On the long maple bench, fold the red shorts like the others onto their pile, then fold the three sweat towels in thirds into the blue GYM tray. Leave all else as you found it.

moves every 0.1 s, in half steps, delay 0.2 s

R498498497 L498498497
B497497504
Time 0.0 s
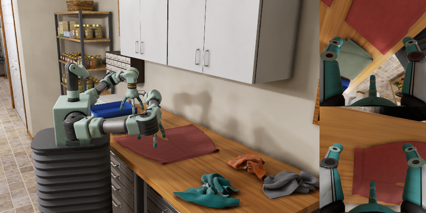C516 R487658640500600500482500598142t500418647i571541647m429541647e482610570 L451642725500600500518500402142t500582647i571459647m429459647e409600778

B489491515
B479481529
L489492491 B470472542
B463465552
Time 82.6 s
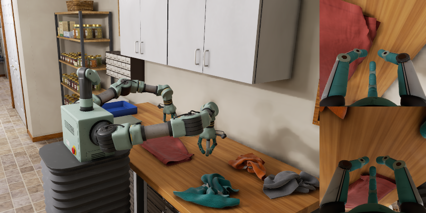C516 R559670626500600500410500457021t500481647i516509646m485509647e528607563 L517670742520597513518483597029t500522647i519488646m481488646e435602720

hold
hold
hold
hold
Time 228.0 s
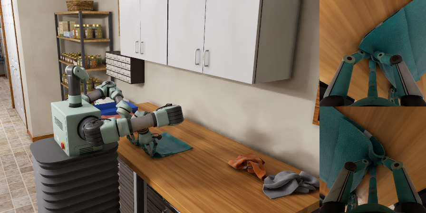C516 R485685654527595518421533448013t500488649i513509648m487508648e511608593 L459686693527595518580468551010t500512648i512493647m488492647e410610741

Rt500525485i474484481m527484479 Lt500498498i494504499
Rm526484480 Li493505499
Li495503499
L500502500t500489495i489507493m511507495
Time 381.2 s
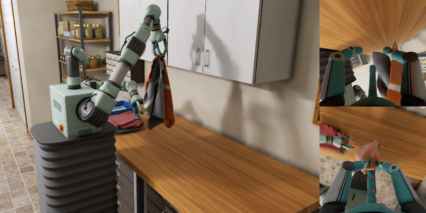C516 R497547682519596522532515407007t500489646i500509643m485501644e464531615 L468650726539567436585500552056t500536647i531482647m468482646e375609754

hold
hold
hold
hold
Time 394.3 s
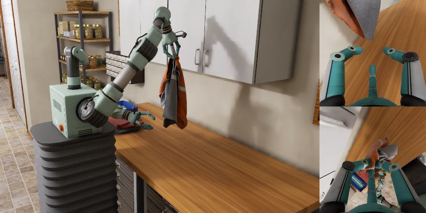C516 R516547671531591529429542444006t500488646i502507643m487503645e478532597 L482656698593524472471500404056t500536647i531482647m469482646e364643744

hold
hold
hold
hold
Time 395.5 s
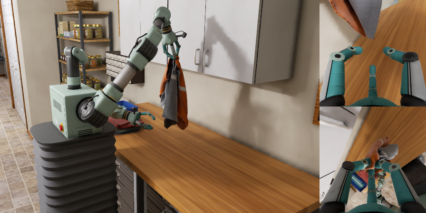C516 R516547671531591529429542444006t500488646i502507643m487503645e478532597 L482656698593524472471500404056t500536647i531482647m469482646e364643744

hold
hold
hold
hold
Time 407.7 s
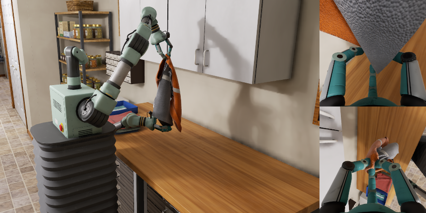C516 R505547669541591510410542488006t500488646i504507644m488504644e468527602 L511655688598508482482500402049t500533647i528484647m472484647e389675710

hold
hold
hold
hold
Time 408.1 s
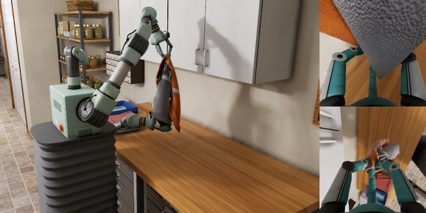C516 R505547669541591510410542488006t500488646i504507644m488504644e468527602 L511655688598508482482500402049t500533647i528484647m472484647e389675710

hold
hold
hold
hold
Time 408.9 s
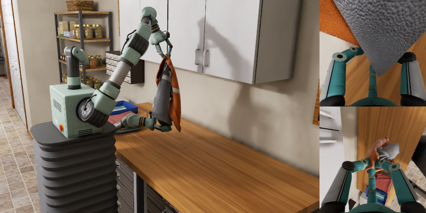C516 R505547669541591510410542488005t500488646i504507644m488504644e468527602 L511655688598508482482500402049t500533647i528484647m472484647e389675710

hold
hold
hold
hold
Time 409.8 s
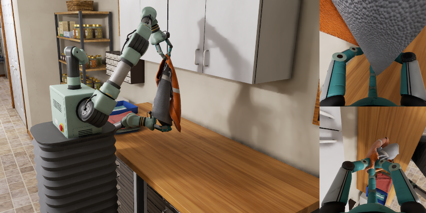C516 R505547669541591510410542488005t500488646i504507644m488504644e468527602 L511655688598508482482500402049t500533647i528484647m472484647e389675710

L477488509501500502500e488502504
L473486504501502504500
L474488498503504508500
L478488496503506508500
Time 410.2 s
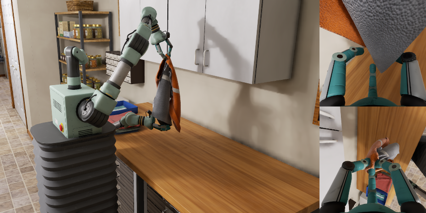C516 R505547669541591510410542488005t500488646i504507644m488504644e468527602 L509654690598508482482500402049t500533647i528484647m472484647e387676711

L482492495503504508500
hold
L495496496
hold
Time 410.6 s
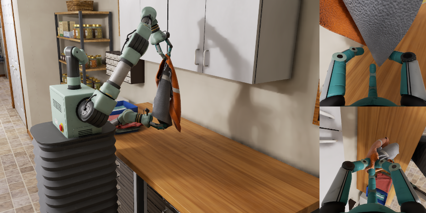C516 R505547669541591510410542488005t500488646i504507644m488504644e468527602 L505652690597513479479500402049t500533647i528484647m472484647e385674715

hold
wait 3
Lt500495500i495503500m504502500
hold
Lt500495500i495503500m505502500
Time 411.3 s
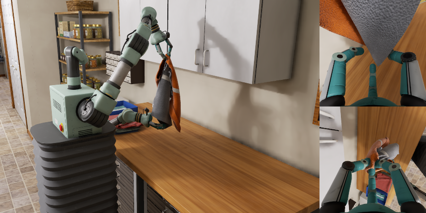C516 R505547669541591510410542488005t500488646i504507644m488504644e468527602 L504652690597514479479500402049t500533647i528484647m472484647e385673715

Lt500495500i495503500m505503500
Lt500495500i495503500m504503500
Lt500495500i495503500m504503500
Lt500495500i495503500m505503500
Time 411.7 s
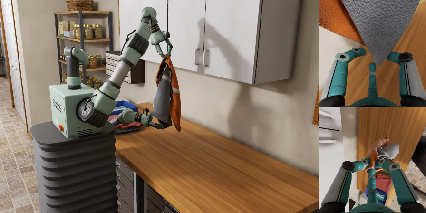C516 R505547669541591510410542488005t500488646i504507644m488504644e468527602 L504652690597514479479500402037t500527647i523487647m477486647e385673715

Lt500495500i495503500
Lt500495500i495503500m505502500
Lt500495500i495503499m505503500
Lt500495500i494503499m505503500
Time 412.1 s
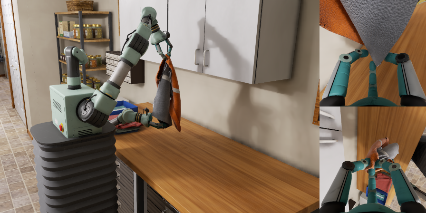C516 R505547669541591510410542488005t500488646i504507644m488504644e468527602 L504652690597514479479500402025t500521647i517490647m482490647e385673715

Lt500495500i495503500m505503500
Lt500495500i496503500m505503500
Lt500495500i496503500m505503500
Lt500495500i495503500m505503500
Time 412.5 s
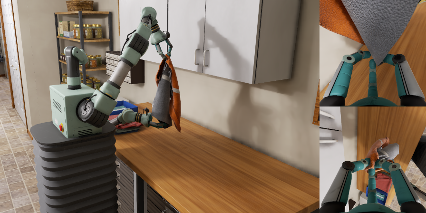C516 R505547669541591510410542488005t500488646i504507644m488504644e468527602 L504652690597514479479500402014t500515647i512493647m486492647e385673715

Lt500495500i495503500m505503500
Lt500494499i494503499m506503499
Lt500493499i493504499m507504499
Lt500497498i497503498m508505498
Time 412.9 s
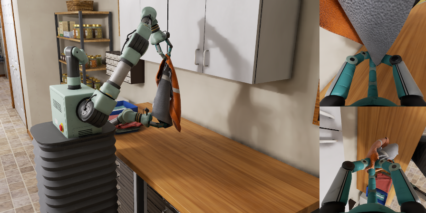C516 R505547669541591510410542488005t500488646i504507644m488504644e468527602 L504652690597514479479500402005t500511648i508495648m491494648e385673715

Lt500491496i491507495m510506495
Lt500482490i480513486m520513486
Lt500474485i471517477m528517477
Lt500473484i469518475m529519475
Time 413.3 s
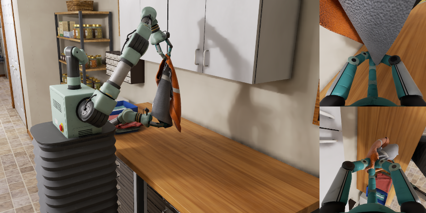C516 R505547669541591510410542488005t500488646i504507644m488504644e468527602 L504652690597514479479500402003t500511649i508495649m492495649e385673715

hold
hold
hold
hold
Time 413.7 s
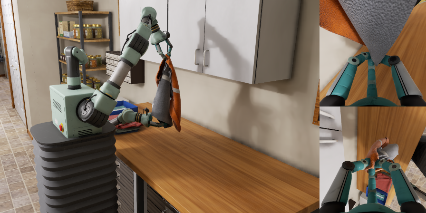C516 R505547669541591510410542488005t500488646i504507644m488504644e468527602 L504652690597514479479500402000t500509648i506495648m496493648e385673715

hold
hold
hold
hold
hold
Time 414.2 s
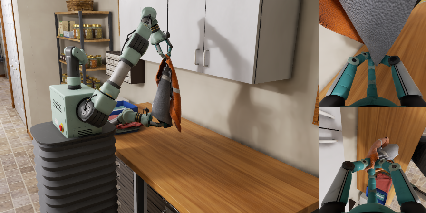C516 R505547669541591510410542488005t500488646i504507644m488504644e468527602 L504652690597514479479500402000t500509648i506495648m496493648e385673715

hold
hold
R500498493
R509498482500496500500 L500492493500502500500
R519500465500490503500 L502488486501504502500
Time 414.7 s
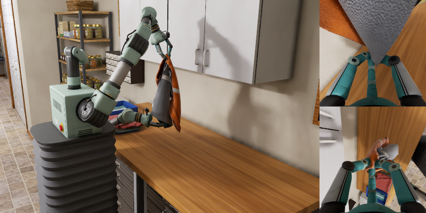C516 R505547669541591510410542488005t500488646i504507644m488504644e468527602 L504652690597514479479500402000t500509648i506495648m496493648e385673715

R532504444500482503500 L507482478502506506500
R545510428500478503500 L508478473503508508500
R550514419500474503500 L510476469503508508500
R550518419499474506500 L510476469503510508500
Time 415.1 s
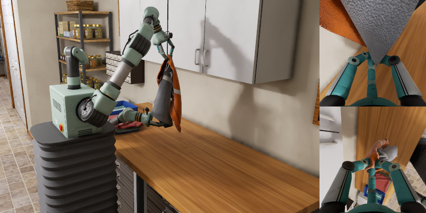C516 R508548664540591512411541482006t500488646i503507644m488504644e472527596 L504651688596516477477500403000t500509648i506495648m496493648e386672716

R547520424498472504500 L508476470501510509500
R545522428498472504500 L508476473501508509500
R542526431497472502500 L508478473502508506500
R541528433495474503500 L508480473502508506500
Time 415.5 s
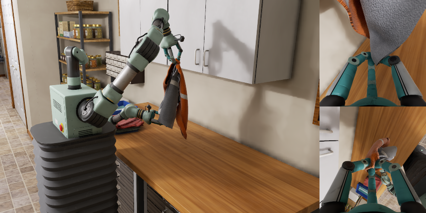C516 R518552650535592518414539467006t500488646i503507644m487504645e481530579 L507647683594521472471500404000t500509648i506495648m496493648e393668719

R541534433492474503500 L508480473503508508500
R539538434491474501500 L509480472503506508500
R539546437493472500500 L511480473503506508500
R537550438493472500500 L509482472502506506500
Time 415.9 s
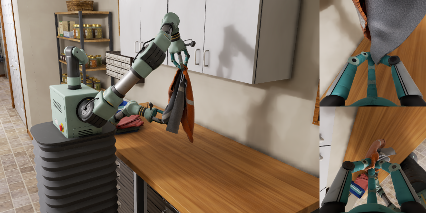C516 R527558637529593520421536451006t500488646i502507643m487504645e487536567 L509644677591526467466500406000t500509648i506495648m496493648e399663720

R537554438491472501500 L509482472503506505500
R535556439490472500500 L509484472505506507500
R533560443490472500500 L509482474503506508500
R532562444493474500500 L508482477503504508500
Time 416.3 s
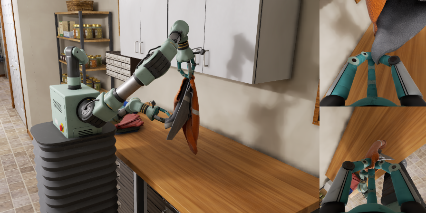C516 R535568625525595521431532435006t500488646i502508643m487503645e492543556 L511641672588531464463500407000t500509648i506495648m496493648e405659720

R531562447493474500500m524491484 L506484477502506506500
R528562446493474500500 L506482477502506506500
R525562448493472500500 L505482479502506506500
R525562448493472500500 L503482481503504505500e527480493
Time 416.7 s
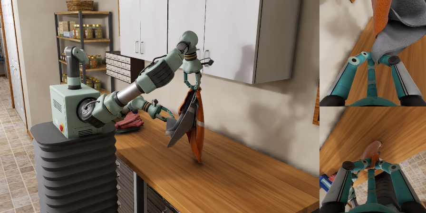C516 R542580615521596520444529422006t500489646i501508643m487503645e495550547 L513638667585536462459500409000t500509648i506495648m496493648e412654720

R525564451494474499500 L503482481503504505500e526482492
R525564451496474501500 L505482482503504505500
R523568452496474501500 L503480483502504503500
R523570452496474501500 L503482483502504503500
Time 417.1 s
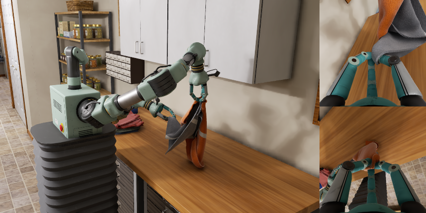C516 R548593605518597519459525412006t500489646i500508643m486503645e497558539 L515636663583539460457500410000t500509648i506495648m496493648e416650719

R520572455496474501500 L503482483501504504500i470518475
R520570455497474500500 L502482486502504506500
R518572456496474498500 L501482484503506505500
R518572456494474499500 L501484484502506503500
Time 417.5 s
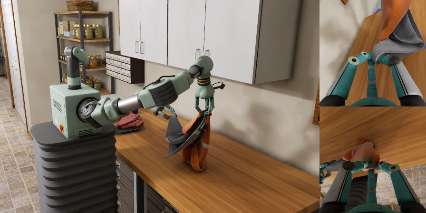C516 R553606596514597519474522406006t500489646i499508642m486502645e499567533 L516633660581542459454500411000t500509648i506495648m496493648e421646719

R517574459496474501500 L500486486502504503500
R519574460496476501500 L499486488501504504500
R517574461497478500500 L499488488502504503500
R517574461497478500500 L499488488502504503500
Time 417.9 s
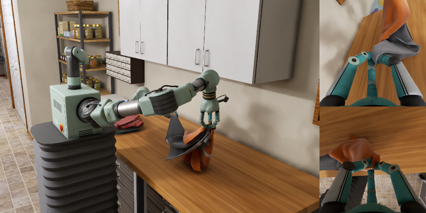C516 R557619588511598519489520403006t500489646i499508642m486502645e499574529 L517631657578545457452500413000t500509648i506495648m496493648e424642718

R514574461497480500500 L499490488502502503500
R515574463497480500500 L498490487502502503500
R514576464497482500500 L496490488502502503500
R513578466497480500500 L498490490
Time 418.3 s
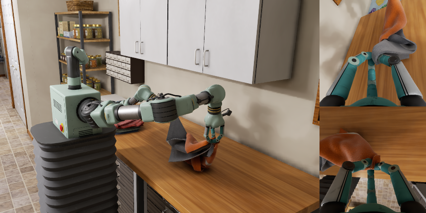C516 R561636580508598518505518402007t500489645i498509642m486502645e500581526 L518629654576548456449500414000t500509648i506495648m496493648e427638718

R512578465500480500500 L497492492501502504500
R513578466500480500500 L497492492
R512578468497482500500 L497492492502502503500
R511576470497482500500i488483487 L496492491502502503500
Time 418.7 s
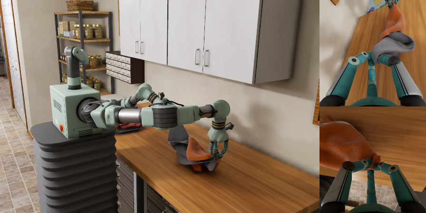C516 R564651573505598518517517403007t500489645i497509642m485502645e501588525 L518628652574550455449500414000t500509648i506495648m496493648e429636717

R507564475497484500500 L497494492
R503548481499488498500m526492484 L497494495501502502500
R500524490499492498500
hold
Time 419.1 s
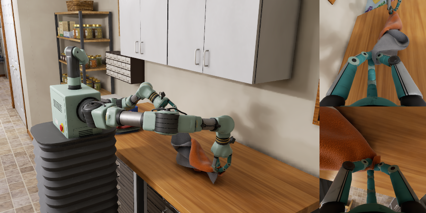C516 R567666567503598517528516405007t500489645i496509641m485501645e502594527 L518628650572553455448500415000t500509648i506495648m496494648e431634716

hold
R496496501
hold
L496498501
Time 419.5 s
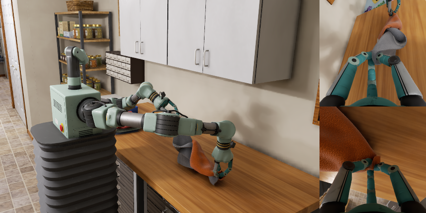C516 R568670566502598517532516406007t500489645i496508641m485501645e503596527 L518627650572553455447500415000t500509648i506495648m496494648e431633716

hold
L494498502
L493496505
L492496506
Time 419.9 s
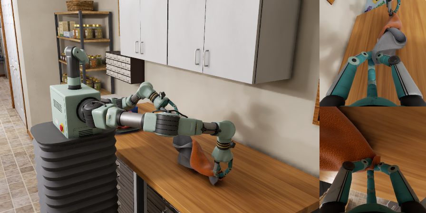C516 R568670566502598517532515406007t500489645i496508641m485501645e503596527 L518628650572553455447500415000t500509648i506495648m496494648e431633716

hold
hold
hold
hold
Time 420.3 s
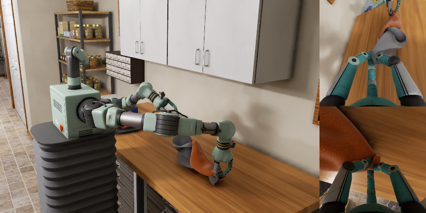C516 R568670566502598517532515406007t500489645i496508641m485501645e503596527 L518628651572553455447500415000t500509648i506495648m496494648e430633717

hold
R496496501500500500500t500517490i491484489m524493486
Rt500504496i504492498m512500494
Rt500486500i523503504m494511500
Rt500477501i533509505m485516502
